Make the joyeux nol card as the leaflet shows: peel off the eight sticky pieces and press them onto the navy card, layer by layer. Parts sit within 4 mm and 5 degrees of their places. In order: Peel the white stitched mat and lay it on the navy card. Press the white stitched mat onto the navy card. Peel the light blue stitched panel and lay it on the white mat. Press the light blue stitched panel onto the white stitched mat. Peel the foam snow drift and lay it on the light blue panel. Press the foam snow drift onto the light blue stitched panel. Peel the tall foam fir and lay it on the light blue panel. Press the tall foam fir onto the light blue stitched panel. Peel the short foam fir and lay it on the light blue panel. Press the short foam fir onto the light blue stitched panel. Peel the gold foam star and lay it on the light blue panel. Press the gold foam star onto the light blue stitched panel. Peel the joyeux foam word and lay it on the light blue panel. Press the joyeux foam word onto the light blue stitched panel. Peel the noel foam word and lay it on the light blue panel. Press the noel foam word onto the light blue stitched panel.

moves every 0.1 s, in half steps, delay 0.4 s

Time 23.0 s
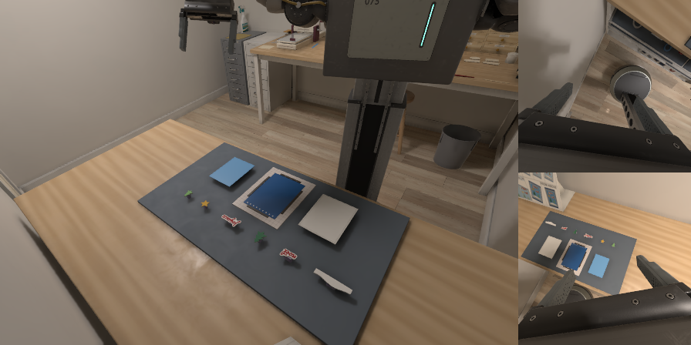C539 R463539422485579441401490512110e454488521 L665560360500600500409500540110e606472370

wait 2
R497502500500502497500
R496506499497504492500
R493512499496508487500
R490518499494512483500e487536507
R489524494493514479500e485544507
R490530490491516475500e480556506
R493538487491518469500e476568502
R496544482491518463500e474580495
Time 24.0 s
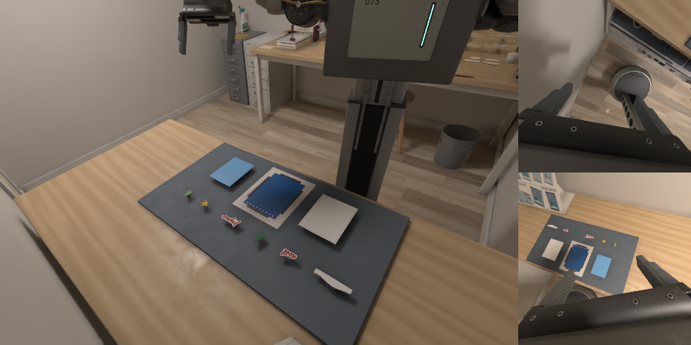C539 R462542422488579439402498517110e452494522 L665561360500600500409500540110e606472370

R501550473493516459500e473588485
R510558465495516456500e471592475
R522562455497514455500e474594461
R535566445498512453500e474598447 Le500500500
R550568434501510453500e477600430
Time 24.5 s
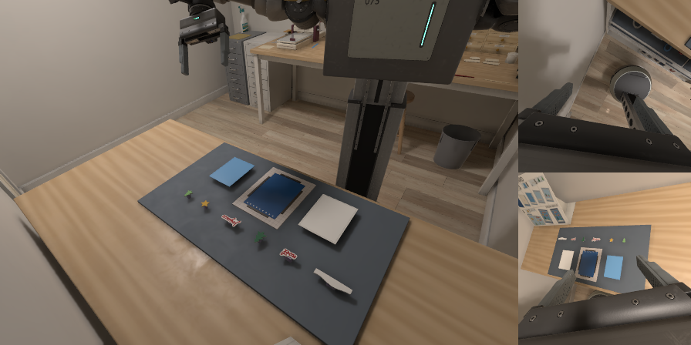C539 R460552417502575434410529531110e446513521 L665560361500600500409500540110e606472370

R566564424505506455500e481590411
R583562419509502456500e486582397
R598558414512496459500e493572381
R612554414515492464500e500558371
R626548417520490472500e509540357
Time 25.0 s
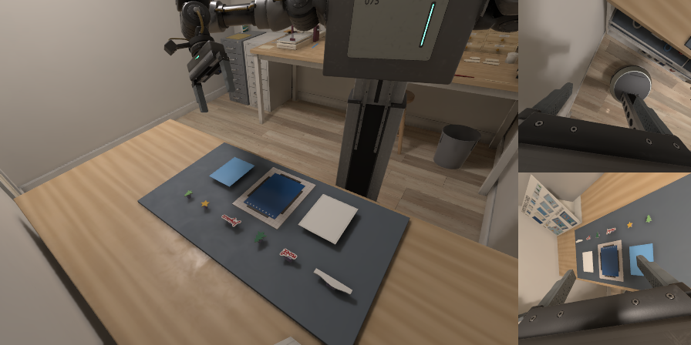C539 R469567404524570433431561539110e440534510 L665560361500600500409500540110e606472370

R634544424524488479500e517524351
R639542432525486486500e530506341
R637540444527486496500e538488347
R631538455526486505500e548470348
R618540468524486513500e558454355
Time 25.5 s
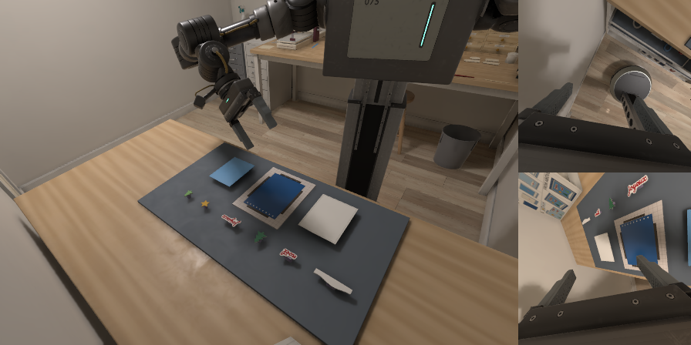C539 R498582382550567446451574546110e439551478 L665560360500600500409500540110e606472370

R603542475523486520500e564446369
R580542481519490527500e574432376
R559540485516494532500e577428393
R541536487513496538500e584420403 Le501500499
R521532484509498540500e588418419
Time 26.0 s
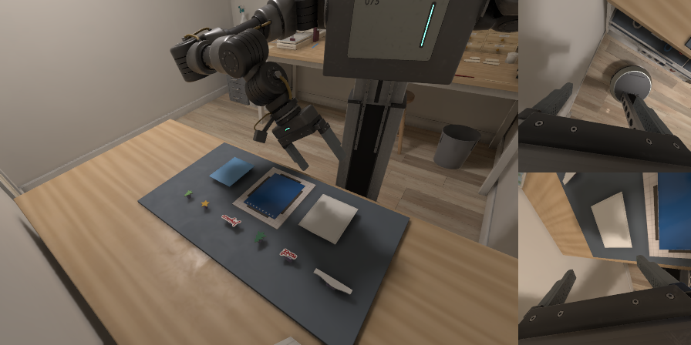C539 R532593369554579470443560556110e451547438 L665561360500600500409500540110e606472370

R503528480505500541500e587424431
R487522479499502541500e584424445
R477512478496504538500e577432458
R469504475495504537500e575436467
R466498472495504534500e570442474
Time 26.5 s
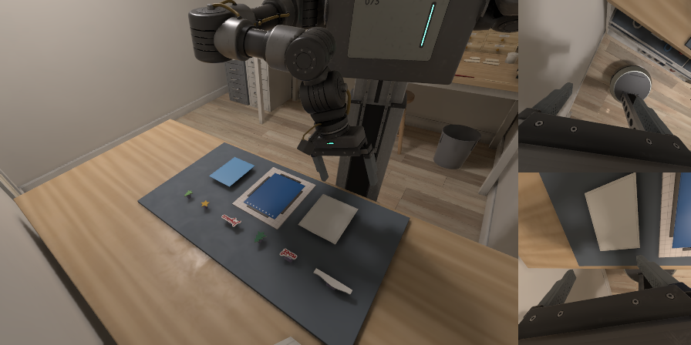C539 R544603365527595483426532559110e472528410 L665561360500600500409500540110e606472370

R467494473492504531500e563450481
R470490476492504526500e555460487
R472488480493504521500e545466491
R476488485493504516500e534476494
R484492490494502511500e523482497
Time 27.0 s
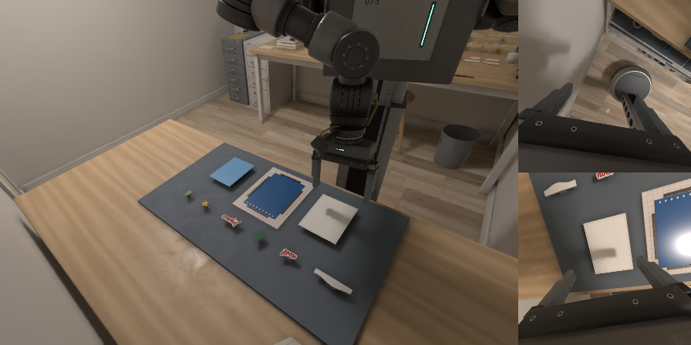C539 R536605357492597478421507561110e495508399 L665561360500600500409500540110e606472370

R493496493e514494497
R497498497
hold
hold
R500520500
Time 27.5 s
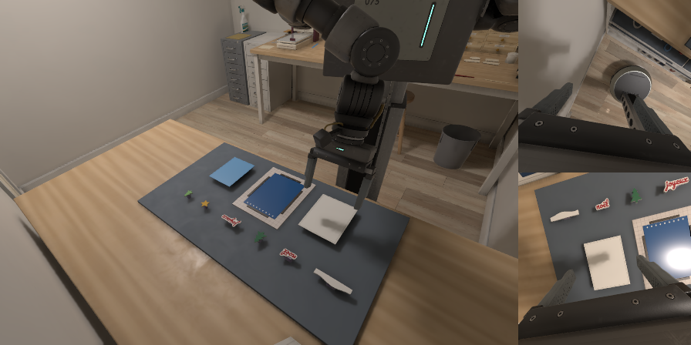C539 R531603354479594473422500562110e503502397 L665560360500600500409500540110e606472370

R499540499
R497544497
R499534496
R500526497
R500518500
hold
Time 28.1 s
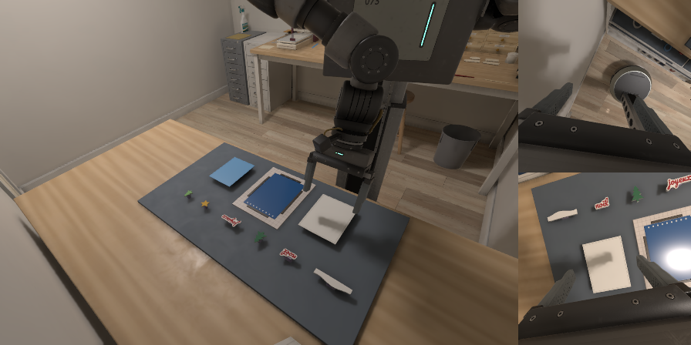C539 R531607353479594473422500562110e503506396 L665560361500600500409500540110e606472370

R500502500
R500500500
hold
hold
R501514501
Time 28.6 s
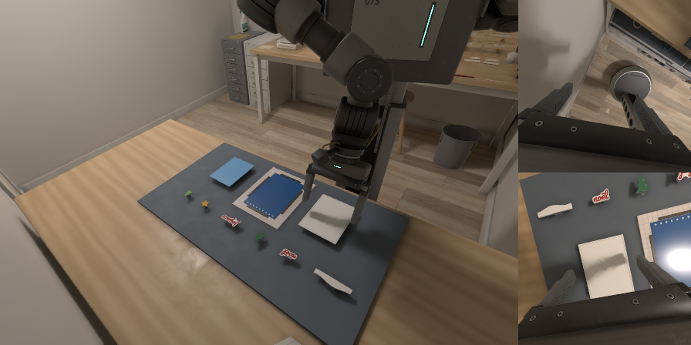C539 R530613353479594473422500562110e503511395 L665561360500600500409500540110e606472370

R501528501
R501532501
R500524500500500503500
R500514500
R500508503500500500500
R500504503
R500502500
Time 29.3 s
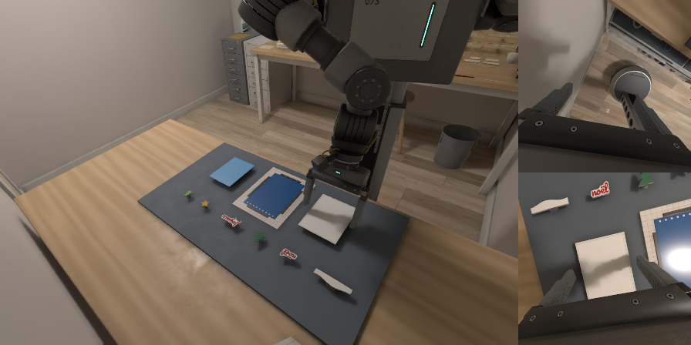C539 R531618353479594473422500562110e504514394 L665561360500600500409500540110e606472370

hold
R500500500500500500483
hold
hold
hold
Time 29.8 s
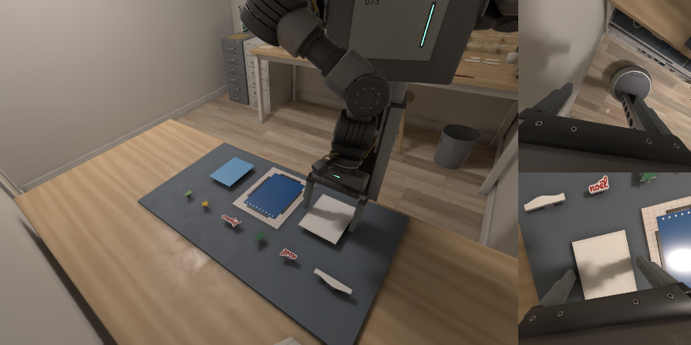C539 R530620353478594473422500562110e504516394 L665560360500600500409500540110e606472370

hold
hold
hold
hold
R499490501
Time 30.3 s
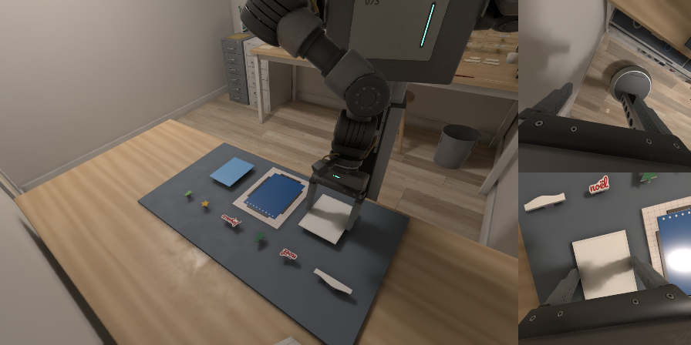C539 R530620353478594473422500562095e504516394 L665561360500600500409500540110e606472370

R494482506
R473482521
R451486539e451476522
R433492552e434478530
R424496560e420486539
R420502564e406510548
R423504562e407514552
R431512556
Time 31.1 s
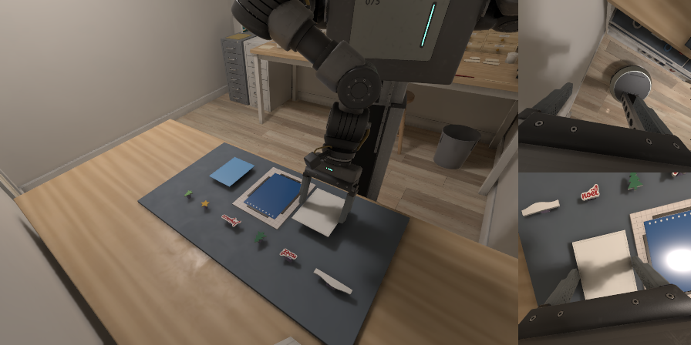C539 R524617358478594473422500562095e495511398 L665561360500600500409500540110e606472370

R442516547e435522543
R461516534e449532534
R475512523e462528527
R487506510e486510511
Re497500503
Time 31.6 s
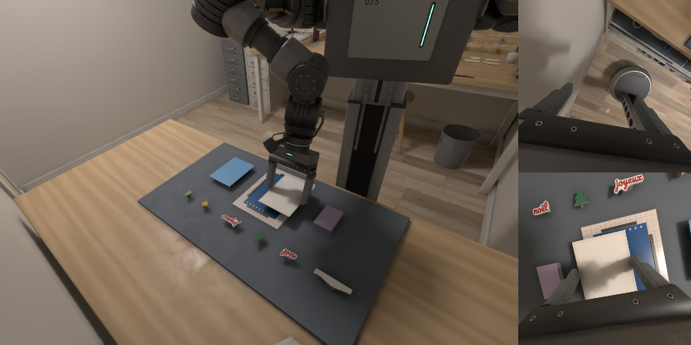C539 R504618374479594473422500562095e473515410 L665560360500600500409500540110e606472370

hold
hold
hold
hold
hold
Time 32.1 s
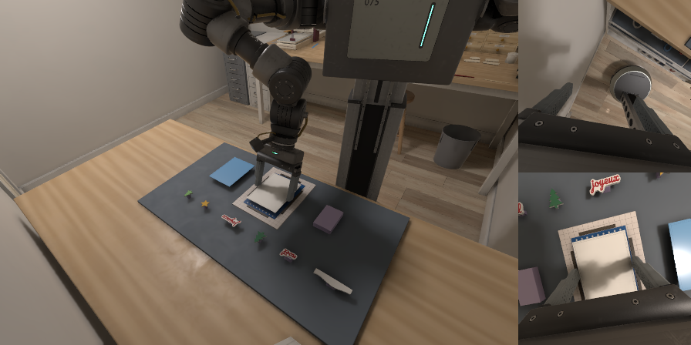C539 R499620378478594473422500562095e469518414 L665561360500600500409500540110e606472370

R501506501
R501510501
R500510500
R500506500500500500507
hold
hold
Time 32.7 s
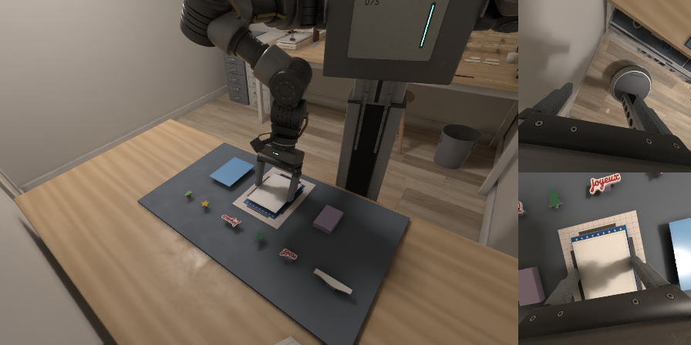C539 R499621378478594473422500562095e469518414 L665560360500600500409500540110e606472370

R500500500
hold
hold
R501496499
R501492499499500499460
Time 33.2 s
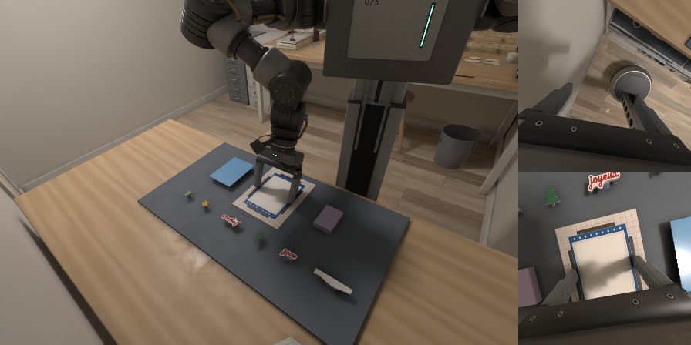C539 R499622378478594473422499562101e469520413 L665560361500600500409500540110e606472370

R501492499499500499460
R500494500500500500460
R499498499500500500470
hold
R499502499
R500502500
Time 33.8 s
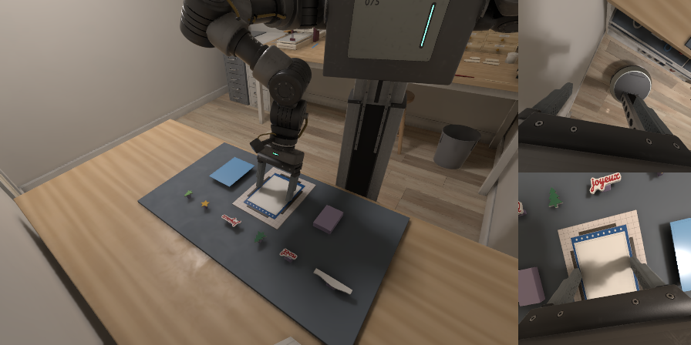C539 R499621378479594473422500562081e468519414 L665561360500600500409500540110e606472370

R500508500
R500512500
R499510501
hold
hold
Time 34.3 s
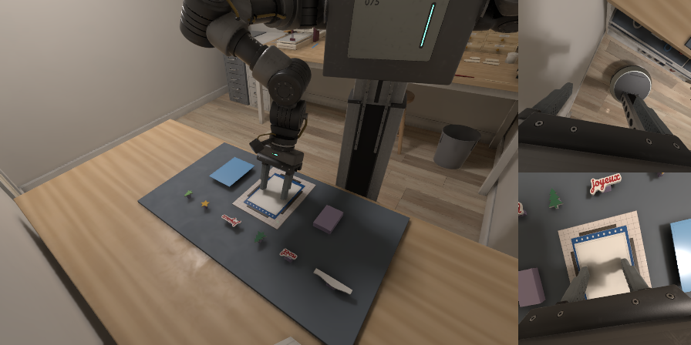C539 R499621377479594473422500562058e468519414 L665560360500600500409500540110e606472370

R497480503
R490454507501500499540
R472446523500500500540
R452454540500500500540
R434470553501500499534e443474573
R424484560
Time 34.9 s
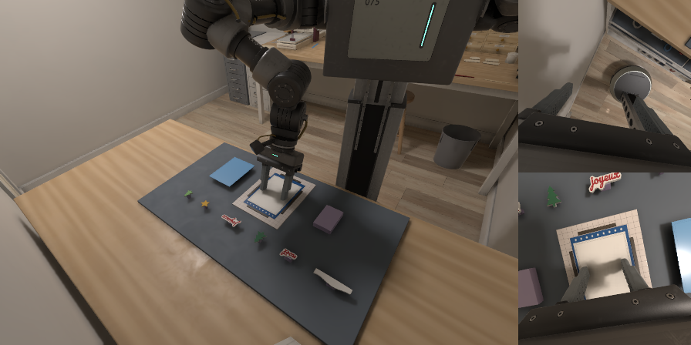C539 R499619378479594473422500562058e467517415 L665561360500600500409500540110e606472370

R423494562
R427500560e435524604
R434508556503500500500e444534597
R442514550e457528587
R458514534
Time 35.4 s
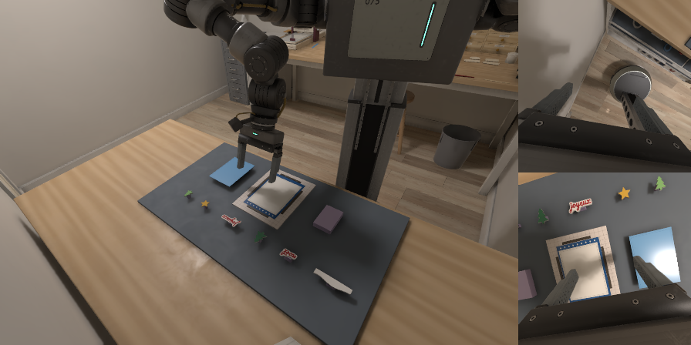C539 R484611390479594474422500562100e452511435 L665560360500600500409500540110e606472370

R475512523
R490506510
hold
hold
hold
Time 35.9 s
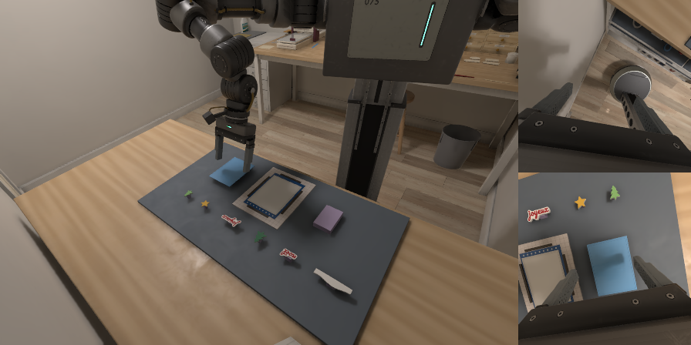C539 R469613402480595474422500562100e442518454 L665560361500600500409500540110e606472370

hold
hold
hold
R500514500
R499528501
R499530501
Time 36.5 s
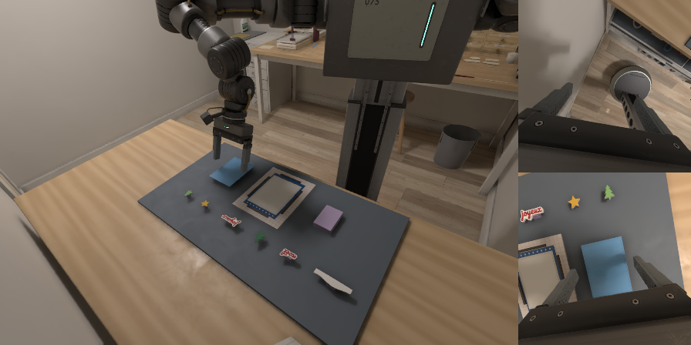C539 R468614403480595475422500562100e442518455 L665560360500600500409500540110e606472370

R499522501
R500514500
R501508501
R501504501
hold
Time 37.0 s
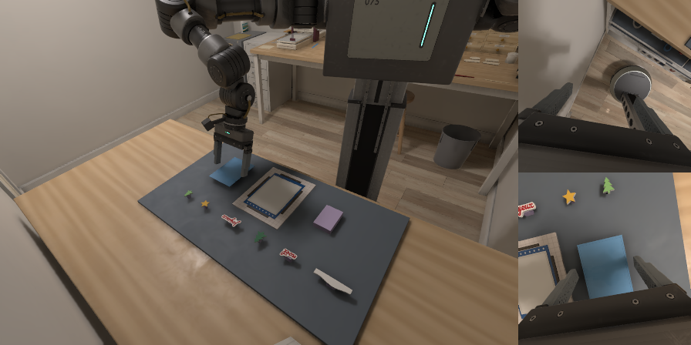C539 R468619403480595475422500562100e442521454 L665560360500600500409500540110e606472370

R500500500
R500500500500500500483
hold
hold
hold
hold
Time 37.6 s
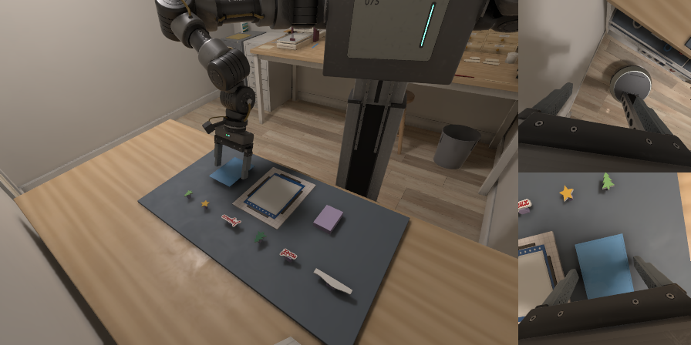C539 R468620403479595475422500562100e442523454 L665560360500600500409500540110e606472370

hold
R501490499
R506482494
R527480479
R551486460
R569492444e543486405
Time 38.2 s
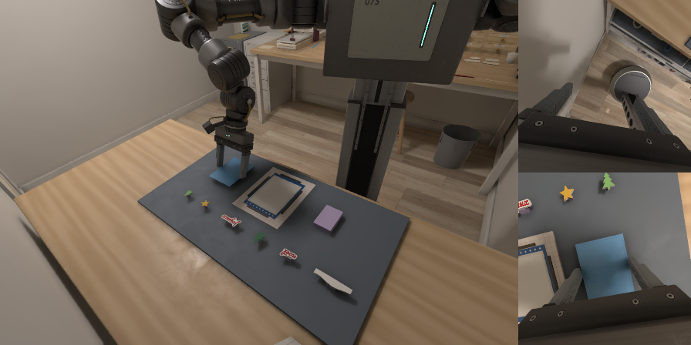C539 R468620403479595475422500562085e442523454 L665560360500600500409500540110e606472370

R576496437e556488395
R577500436e563492396
R576504437e566498405
R570510443e561506420
R560516453e553514437
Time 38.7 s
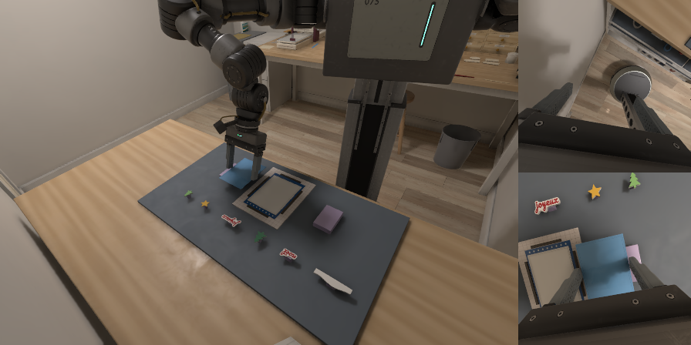C539 R481617392480595475422500562085e450519436 L665560360500600500409500540110e606472370

R542516468e538512459
R527510481
R513506493
hold
hold
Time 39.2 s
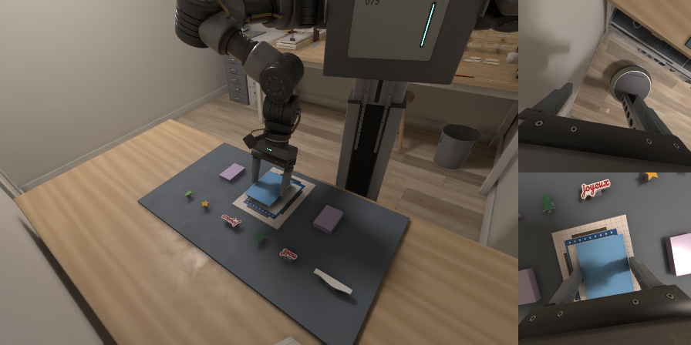C539 R498619379479595475422500562085e465521417 L665561360500600500409500540110e606472370

hold
hold
hold
hold
R500504500
R500508500
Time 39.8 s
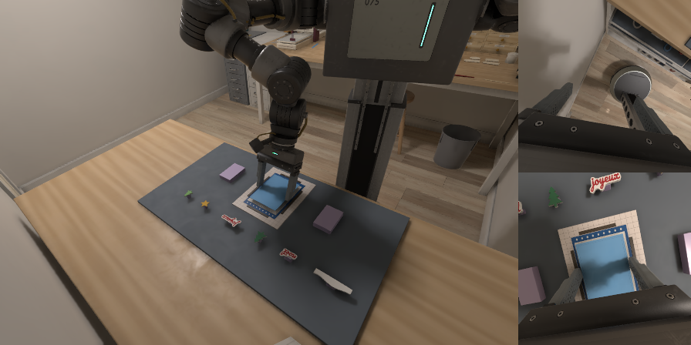C539 R499620378479595475422500562085e467521415 L665561360500600500409500540110e606472370

R500508500
R500506500499500499507
hold
hold
hold
R500500500
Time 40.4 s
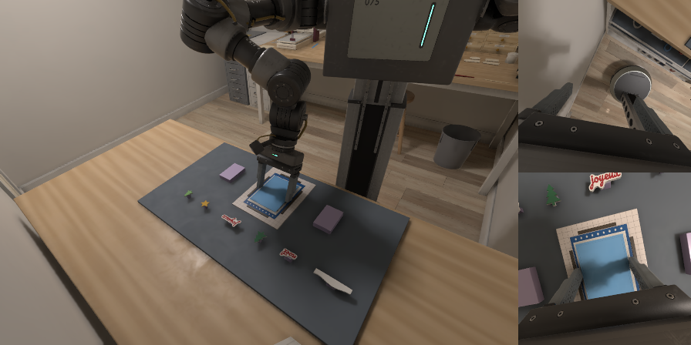C539 R499622378480595474422500562087e467522415 L665561360500600500409500540110e606472370

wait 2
R500494500
R500490500500500500461
R500490500
R500494500
R499498499
hold
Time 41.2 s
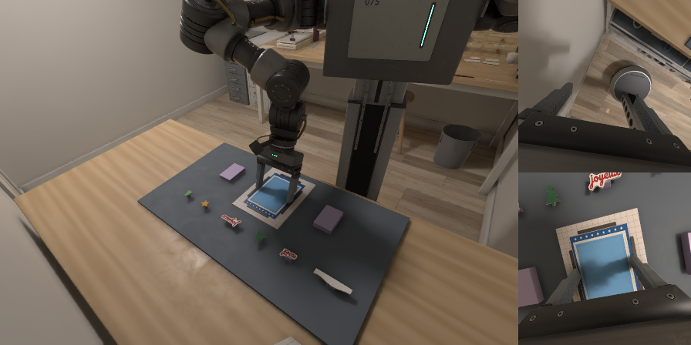C539 R499621378480594474422501562092e466522415 L665560360500600500409500540110e606472370

R499502499
R500504500
R500508500
R500512500
R500510500
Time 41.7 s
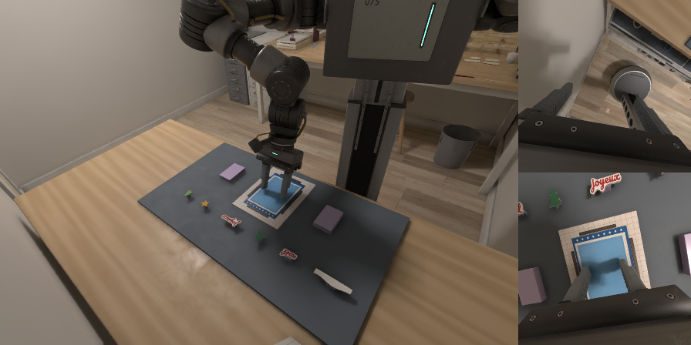C539 R499620378480594474422501562053e466521416 L665560360500600500409500540110e606472370

hold
hold
hold
R500486497500496500500
R504470490500490500473
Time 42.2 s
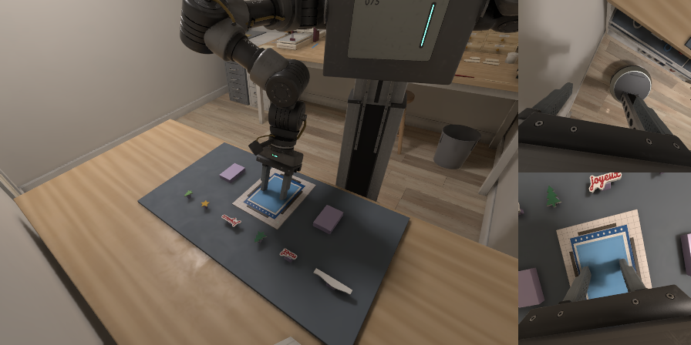C539 R499622378480594474422500562053e466523415 L665560360500600500409500540110e606472370

R514462466500474500500
R525468440501458501500
R532478419501446501500
R539488409501438499500e520494483
R539494406501436499500
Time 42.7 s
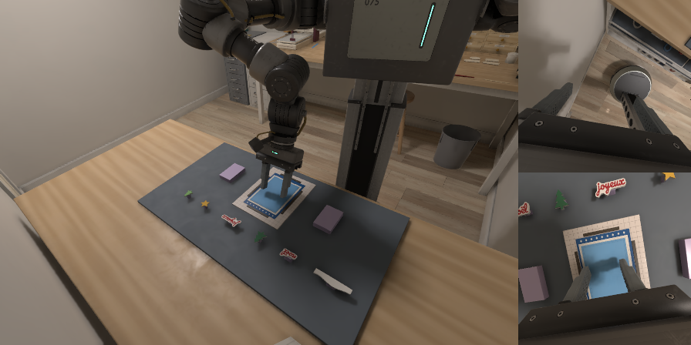C539 R500618376481594473418500558053e466521416 L665561360500600500409500540110e606472370

R539498406500436500500
R540500408499436499500
R540500408499436499500
R539498409500436500500
R539500409500436500500
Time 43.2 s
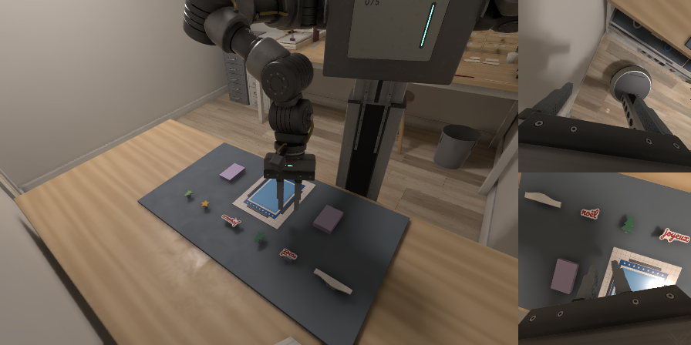C539 R509614354496595469401499510026e470518412 L665561360500600500409500540110e606472370

R539502409500436500500
R536504412500438500500
R533508420500444500500
R528512435500454500500
R519514455499470501500
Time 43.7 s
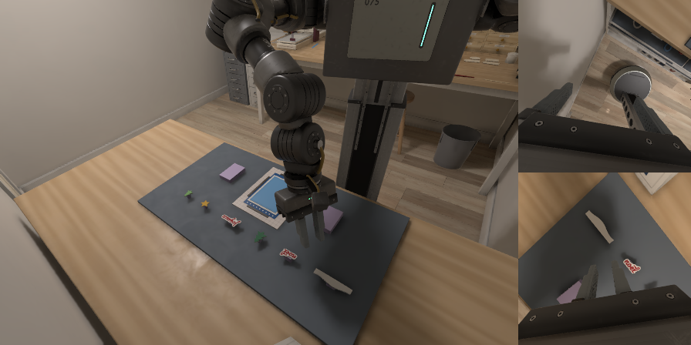C539 R520614327516595474414500448026e489522399 L665560360500600500409500540110e606472370

R512510470497486500500
R504504484497496500500
hold
hold
hold
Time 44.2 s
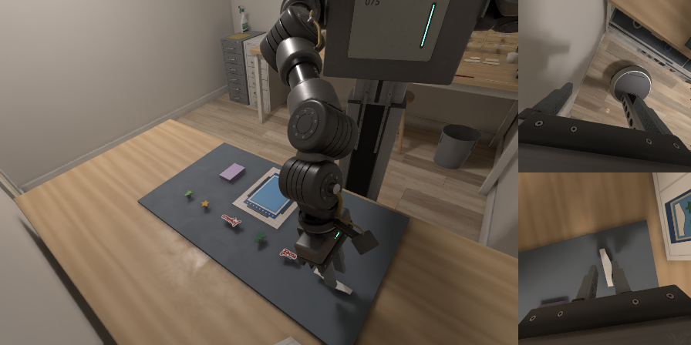C539 R527617312524595481438501422026e515533391 L666561360500600500409500540110e606472370

hold
hold
hold
R499508501
R500514503
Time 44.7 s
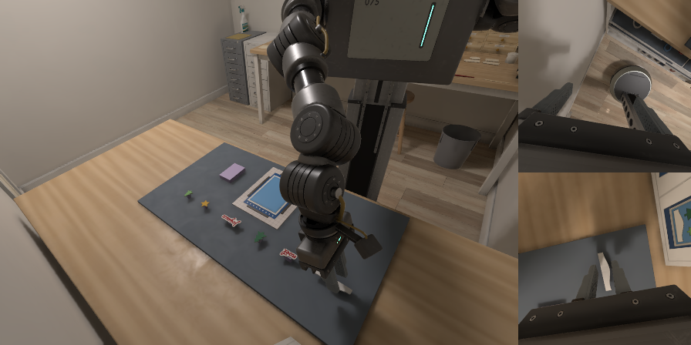C539 R527617312524595481438500422026e516534390 L665561360500600500409500540110e606472370

R500516503
R500512500
R500508500
R500506500
hold
hold
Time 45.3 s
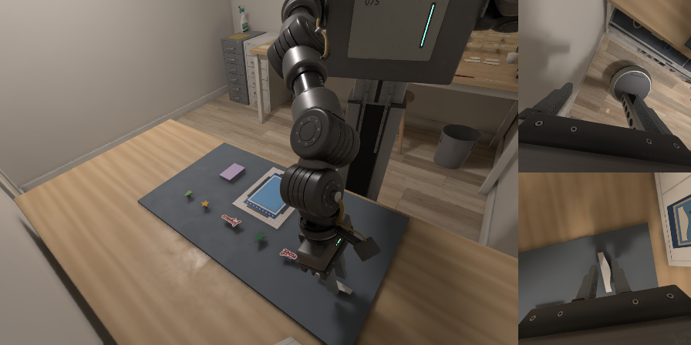C539 R527619312524595481438500422026e516536391 L665561360500600500409500540110e606472370

hold
R500500500500500500487
hold
hold
hold
hold
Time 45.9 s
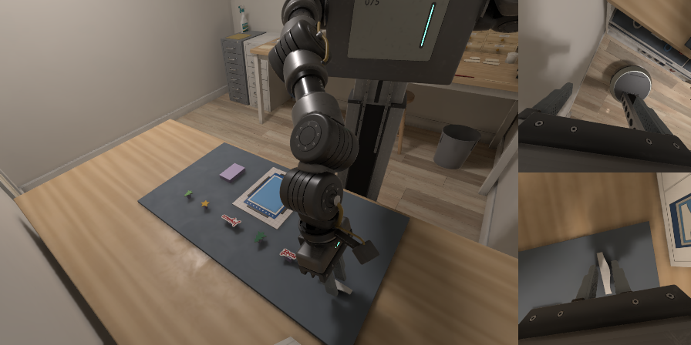C539 R527620312524595481438500422026e517537391 L665561360500600500409500540110e606472370

hold
R500492503
R499484510
R490482535500502500500
R484486565
R480486589e370454544
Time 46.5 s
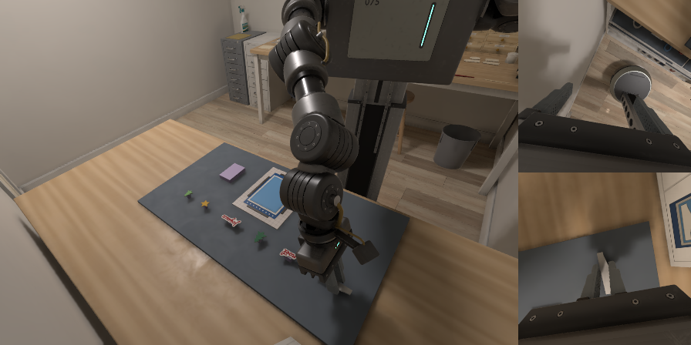C539 R527620312524595481438500422016e517537391 L665561360500600500409500540110e606472370

R478490602501498499500e379468552
R477494606e392474556
R478500608
R480500606
R477502609
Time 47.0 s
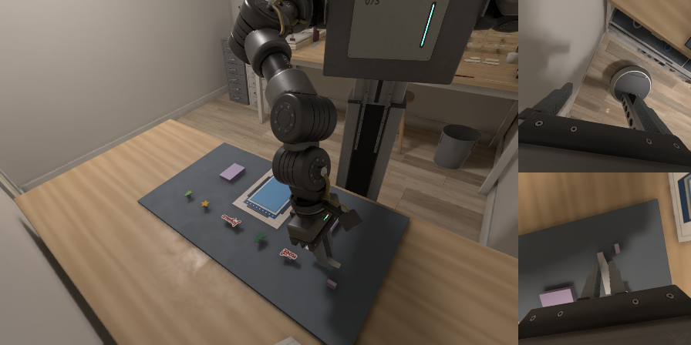C539 R523617329524595480437499422016e490525399 L665560360500600500409500541110e606472370

R476500608
R476502608
R476504608
R477506606e445494564
R480510595
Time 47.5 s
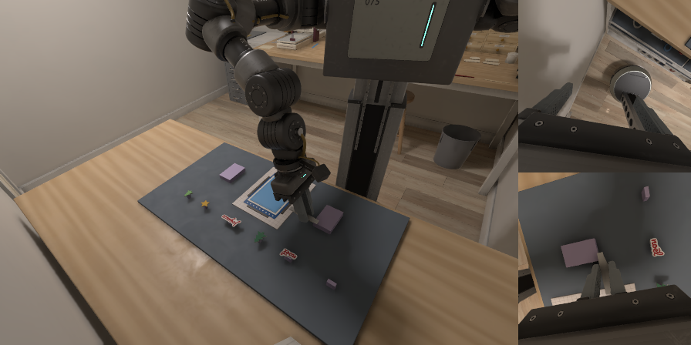C539 R517616357524595480438499422016e467521415 L665561360500600500409500540110e606472370

R484516579
R486518560
R490512535
R496506516
hold
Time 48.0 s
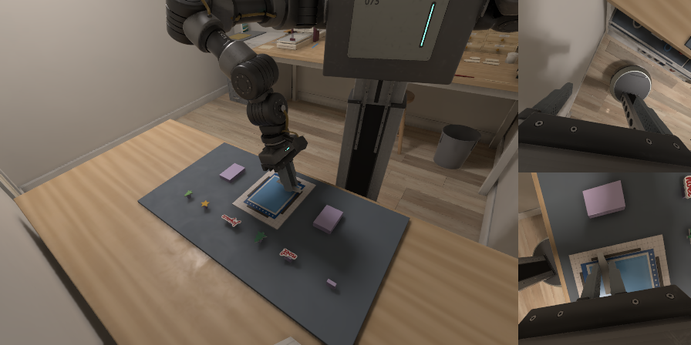C539 R511618382524595480438500422016e454521430 L665560361500600500409500540110e606472370

R501500501
hold
hold
hold
hold
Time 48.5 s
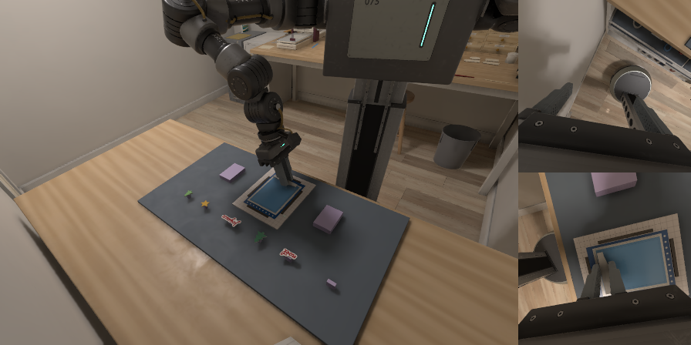C539 R510620387524595481438500422016e451522434 L665561360500600500409500540110e606472370

R500504500
R501508501
R501510501
R500508500500500500510
R500504500500500500504
hold
R500500500
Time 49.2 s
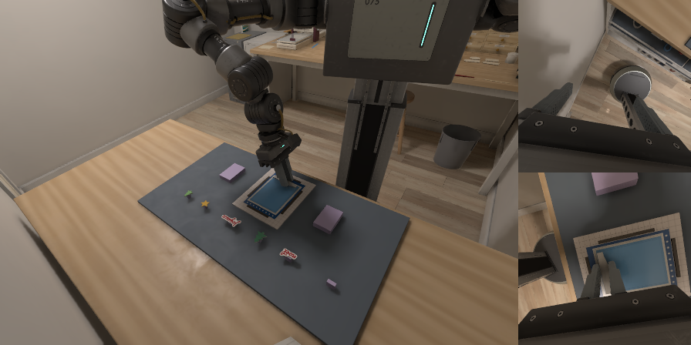C539 R510621387524595481438500422016e451523433 L665560360500600500409500540110e606472370

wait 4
R500494500
R499486501500500500487
R494488506
R489494511
R483498517
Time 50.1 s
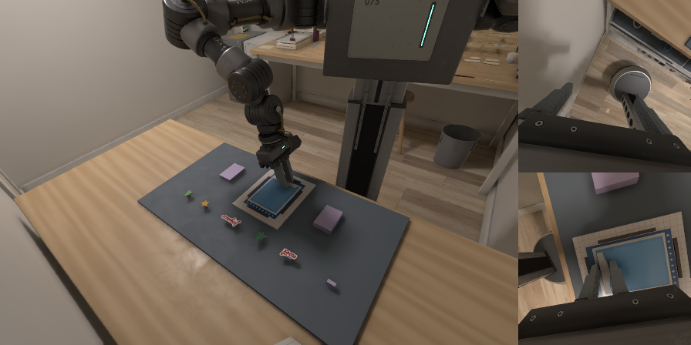C539 R510622387524595481438500422020e451523433 L665560360500600500409500540110e606472370

R482500519
R483502517
R486502511
R493508507
R497514503
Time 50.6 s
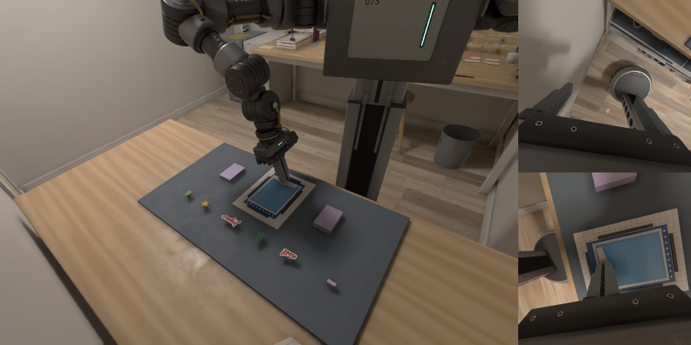C539 R508620389524595481438500422003e450522436 L665561360500600500409500540110e606472370

hold
hold
R500498500
R503492497
R518492481e515486473
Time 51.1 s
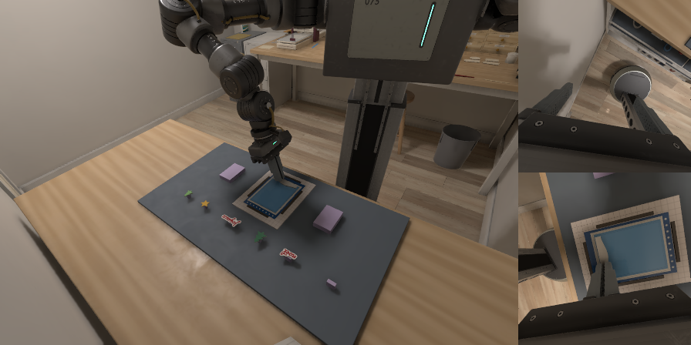C539 R505621392524595481438500422003e448523440 L665560360500600500409500540110e606472370

R532496470e525494457
R527506476e519502466
R511512491
R500510500
R499506501
